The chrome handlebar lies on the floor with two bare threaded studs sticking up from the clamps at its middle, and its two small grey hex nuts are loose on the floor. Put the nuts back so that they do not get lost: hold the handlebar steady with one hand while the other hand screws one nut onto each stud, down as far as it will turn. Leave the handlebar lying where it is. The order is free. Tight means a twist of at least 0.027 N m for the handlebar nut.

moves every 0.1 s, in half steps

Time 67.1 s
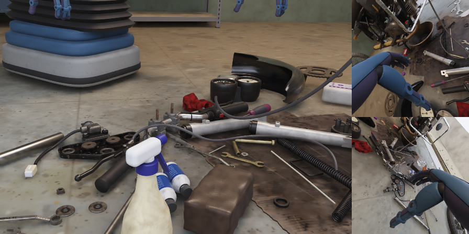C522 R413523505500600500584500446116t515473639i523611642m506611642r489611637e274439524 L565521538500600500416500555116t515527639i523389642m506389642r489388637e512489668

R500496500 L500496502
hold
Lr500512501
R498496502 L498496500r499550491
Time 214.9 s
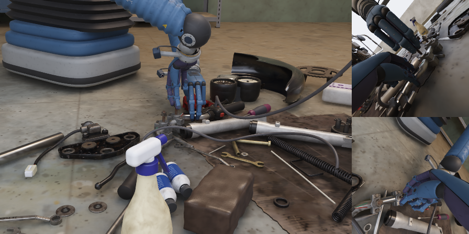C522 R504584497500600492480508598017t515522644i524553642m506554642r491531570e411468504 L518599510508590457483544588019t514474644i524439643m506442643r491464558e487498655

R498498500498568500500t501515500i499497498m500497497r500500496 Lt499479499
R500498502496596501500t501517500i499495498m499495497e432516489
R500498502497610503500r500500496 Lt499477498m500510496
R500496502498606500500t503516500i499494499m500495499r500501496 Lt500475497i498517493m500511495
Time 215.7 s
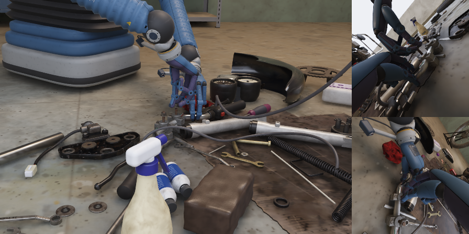C522 R504584497488599497589512544007t515529645i523549640m507553641r491533561e384471498 L518599510507590457482544588019t514474645i524439643m506441643r491464558e488497654

R500500502496572501500r500501497 L496496501i498516494m500510496
R500498500498570500500t501514499i499497500r500501498 Lt500480499i498516494m500510496
R500498500498570500500 Lt500479499
R500498500496572501500r499502499
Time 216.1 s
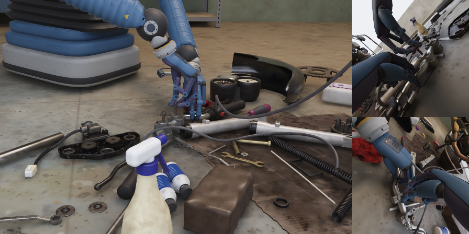C522 R504584497487599503599513494007t515529644i523549641m507553642r491534559e377475501 L518599510508590457483544588019t514474645i524439643m507441643r491464558e487498655

R498498500496576501500
R498498500496580501500 Lt499477498i497517493m499511495
R498500500497590503500m499489495
R498500500495602503500e515568585 Lt500476498i498518493
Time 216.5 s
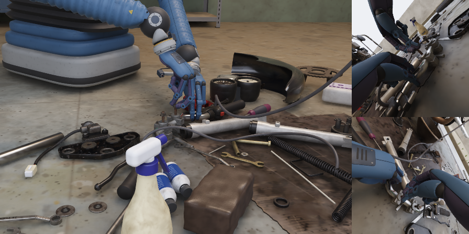C522 R504584497489599510576514437007t515530644i523549641m506553642r490536558e374487513 L518599510508590457483544588019t514474645i523439643m506441642r491464558e487498655

R496500501495612503500 Li498518493
R496500501495618503500e552560593 Lt500475498m500512495
R496500501495620505500
R497500503495620505500e585540588
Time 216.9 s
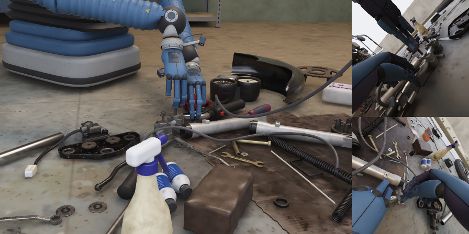C522 R504584497498599514501514401007t515530644i523550641m506553642r490536558e383499531 L518599510508590457483544588019t514474645i523439643m507441642r491464558e487498655

R495500505495620505500
R495498505495620507500 L498498500
R495498507495620507500t499512499i499496498m499488493e610504570
R497498507495620507500
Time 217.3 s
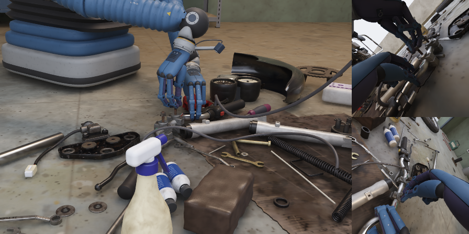C522 R504584497507599509424511436007t516529644i523550641m506553642r490536558e402503547 L518599510508590457483544588019t514474645i523439643m507441642r491464558e487498655

R497498507497620505500
R498498509497620505500e601476541
R498498511497598507500e581474523
R500498510499552504500
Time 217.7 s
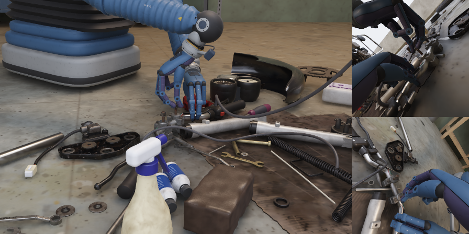C522 R503584497508600501401508506007t515529644i523549641m505552642r490536558e420499555 L518599510508590457483544588019t514474645i523439643m507441642r491464558e487498655

R500498508500516502500
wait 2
Rt498514500i499497499m500489494
R501498506
hold
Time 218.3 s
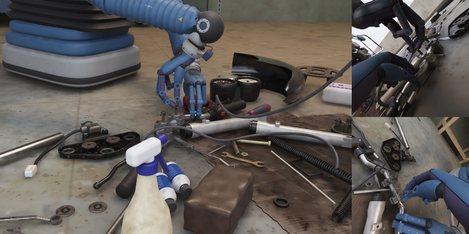C522 R504584497508600501401508509007t515529645i523550641m506552642r490536558e422499555 L518599510508590457483544588019t514474645i523440643m507442642r491464558e487498655

hold
R499498506500494500500t499510499i500498499m500491495
R499498506500488500500t499503500i500499500m500497499 Lt501473497
R501498504502468500500t499500500i500501500m500501500
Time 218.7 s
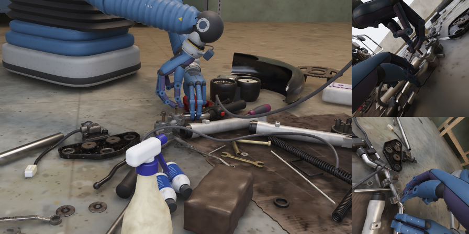C522 R504584497508600502400508502008t515528645i523550641m506552642r490536558e421499555 L518599510508590457483544588019t514474645i523440643m507442642r491464558e487498655

R501498504502442500500t499500500
R501498504502412500500t500499500i500501500m500501500
R500498502504390499500i500501500m500501500e421514460 Lt501475498m499511495
R500498502504380499500t499498501i499502500m500503500
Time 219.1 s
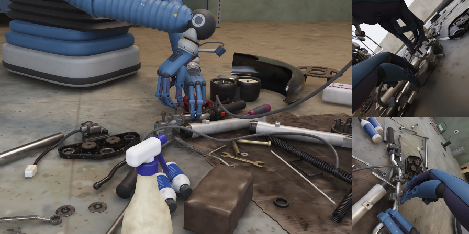C522 R504584497505600509420509440013t516526645i523553642m506554642r490536558e409502551 L518599510508590457483544588019t514474645i523440643m506442642r491464558e487498655

R500498502503378497500t499497500i499503499m500504500
R500498502503378497500t499497500e403494432
R502496502503378497500t500499500 Lt501476499i498517494m500510496
R500496502503378497500t500501500e414470419
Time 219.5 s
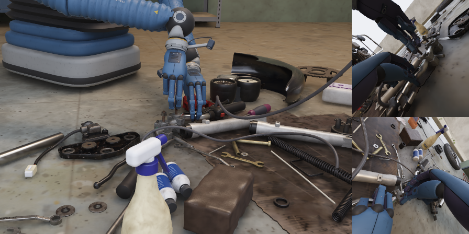C522 R504585498496599512496512401019t515523645i522556641m506558642r490536558e389501537 L518599510508590457483544588019t514474645i523439643m506441643r491464558e487498655

R500496502505378497500i500501501m500502500r500499502
R500496502505378497500t500501500e437450412 Lt501474497i497518493m500512495
R501496504505380495500 Lt501470496i497520492m500513494
R498496502505388495500i501501500r500499502e475436413 Lt501469495i497520491m499514493
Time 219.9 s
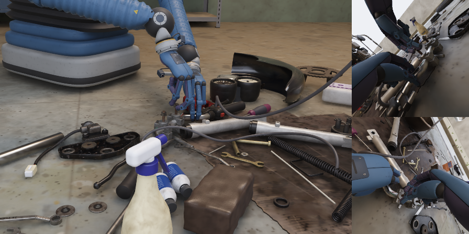C522 R504585498488599508574514434019t515524645i522557642m506560642r490535560e375491519 L518599510508590457483544588018t515474645i523439643m507441643r491464558e487498655

R500494500503398495500t500499499i501502500r501498505 Lt501470496
R500494498503410497500i501502500r501498506 Lt501471497i497520492m499513494
R498496500503422497500i500502500r501498506 Lt501473498i498518493m500512495
R500494500503430497500m500501500r500499505 Lt500475498m500511495
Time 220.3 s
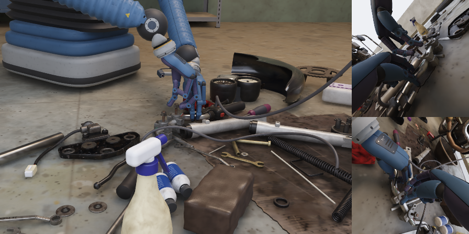C522 R504585498487599502599513491021t515524644i523560642m506560642r492532567e376478504 L518599510508590457483544588018t514474645i523439643m506441643r491464558e487498654

R500496500504432499500t500499500r500499504e541446456 Lt500476498i498517493
R500494500504432499500
R500494498503432497500
R498496502503432497500
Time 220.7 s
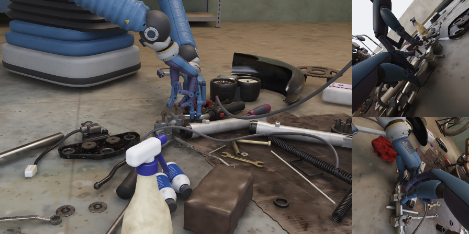C522 R503585497488599497591512540023t515523644i523560642m506561642r491531570e383469497 L518599510508590457483544588019t514474645i523439643m506441643r491464558e487498654

R500496502502430500500
R500496502502422500500
R499496504502414500500m501502501
R498498509502402500500m501505502e581502523
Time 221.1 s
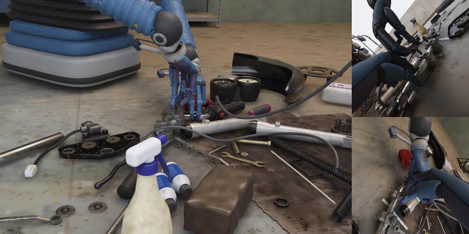C522 R504584496494600493555509583020t515523644i523560642m505555641r491531570e391470499 L518600510508589456483545588018t515473645i523438643m506440643r491464558e487498655

R496502511502388502500m502507502e600496525
R497504513500378502500m502508502e609492531
R498498502500378500500m501503500e607486531 Lt500476497i498519492
R500492500500408500500m500499500 Lt500475497m499513494
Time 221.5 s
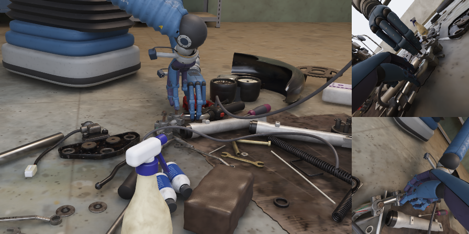C522 R504585498502600493474507596025t515521644i523560642m507562642r491531570e409467502 L518599510508590457483544588019t514474645i524439643m506441643r491464558e487498655

R500494500498456502500
Rt499502500m499498500 Li497518493m500511495
hold
Lt500475498m500510495
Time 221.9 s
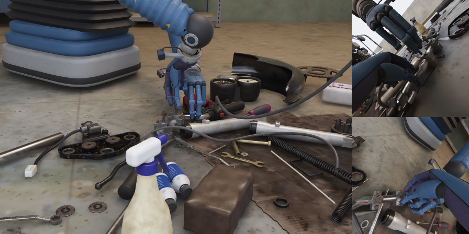C522 R504584497502600492464508593023t515522644i523560642m506560642r491531570e414466504 L518599510508590457483544588019t514474645i524439643m507442643r491464558e487498655

L498496500
Rt500501500i500499500m500497500 Lt500477498i498517493
R500496502500502500500t500501500i500496500m500494500
R500496502500506500500t501500500
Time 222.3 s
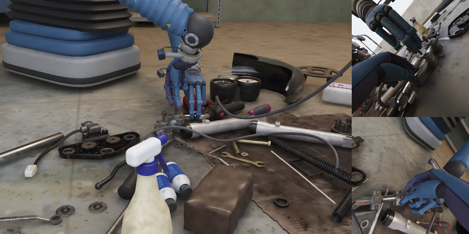C522 R504584498502600492465508593020t515522644i523558642m506556643r491531570e414466504 L518599510508590457483544588019t515474644i524439643m506442643r491464558e487498655

R498496500500512500500t501500500i500496500m500494499 Li497517494m500510496
R498496500500520500500t499500500i500496500
R500496500498534500500i500496500
R500496502498554502500t500503500i500501500
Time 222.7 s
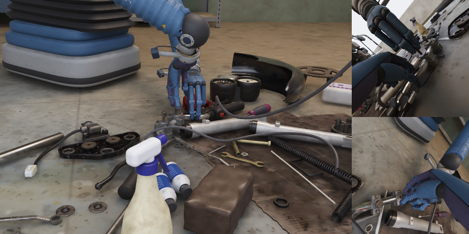C522 R504584497499600492484508598016t514522644i523553642m506552642r491531570e411467503 L518599510508590457483544588019t515474644i523439643m507442643r491464558e487498655

R500498502498584502500t501509500i500499499m500497499r500500498e447514491 Lt500478499i498516494m499509496
R500498500496606501500t501515500i499496498m500495498r500500496
R500496500496608501500t501518500i499494498m500494497 Lt500479499
R498498502498604500500t502516500r500501496e426510488 Lt500477498
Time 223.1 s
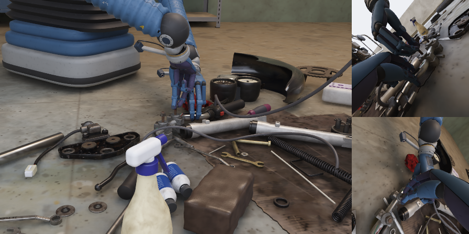C522 R503584497491599493554511584009t512526644i523551641m507550641r491531566e396470500 L518599510507590457482544588019t515474645i524439643m506441643r491464558e487498655

R501496504498592498500t503517499i499495498m499494497r500501496 Lt500476498m500510495
R501498506498582500500t504515499i499494498m498492496 Lm499511495
R499498506498574502500m499491496r500501497 Lt500477498i497517493
R499498506498570502500m500492496r500501497e468512505
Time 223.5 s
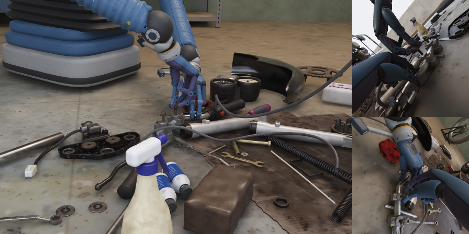C522 R504584497488599498591512539008t513527644i523551641m506550642r491533562e385469497 L518599510508590457483544588019t514474645i523439643m506441643r491464558e488498655

R499498504496568501500
R499498504496568501500t504515500r500501497
R499498506498568500500
R497498507498570500500
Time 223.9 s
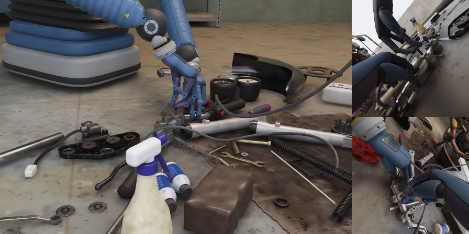C522 R503584497487599503599513490008t513528644i523552641m506550642r491534558e378473499 L518599510508590457483544588019t514475645i523440643m506442642r491464558e487498655

R497498507496574501500t504514500r499502499
R499500506497578503500
R499500506497590503500
R497500507497604503500e514570583
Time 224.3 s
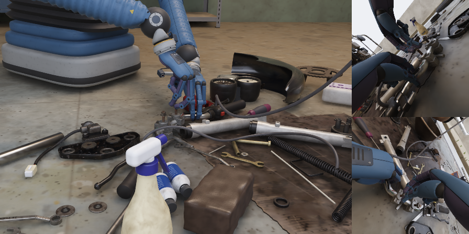C522 R503584497489599510574514434008t514529645i523553642m506551642r490536558e374485512 L518599510508590457483544588019t514475644i523440643m506442642r491464558e487498655

R497500505495614503500
R497498505495618503500e553560591
R497498507495620503500
R497500507495620505500t503512499i498491497m499490495e585540588
